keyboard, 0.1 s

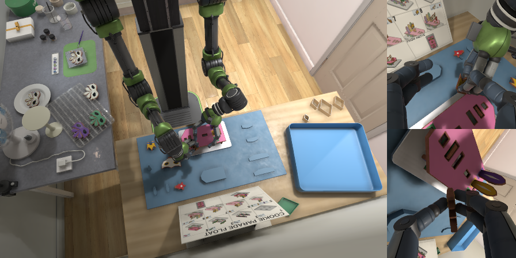R -11 1031 341, 50 75 43, 27 -61 74, 6, tips 0 -12 145, 12 11 147, -12 11 147. L 32 937 339, -32 60 -73, -91 3 42, 56, tips 0 37 145, 12 -35 146, -12 -36 147. Base. Camera 1172, -1 92 39, 100 1 0

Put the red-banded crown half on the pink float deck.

R> d4 f1 w6 k3 q3 j2 x6 L> d9 r3 s8 i3 q3 j1
